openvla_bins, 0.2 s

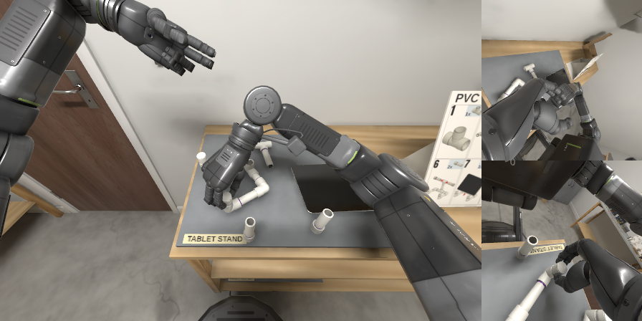R -34 90 390, -5 71 70, -71 47 -53, 18, tips 15 30 123, 24 64 125, 6 63 125, -10 43 56, -22 42 51. L -75 -184 264, 68 60 -41, -55 5 -83, 40, tips 15 -19 124, 24 -74 125, 6 -74 126, -10 -40 66, -21 -39 60. Base. Head 0 35. Camera 411, 0 -71 -70

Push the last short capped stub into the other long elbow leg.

128 129 129 128 128 128 8 128 131 127 128 128 128 128 127 127 128 128 128 128 128 128 128 128 128 128 128 128 107 128 128 128 128 128 128 128 128 128 128 128 128 128 128 128 128 128 128 128 128
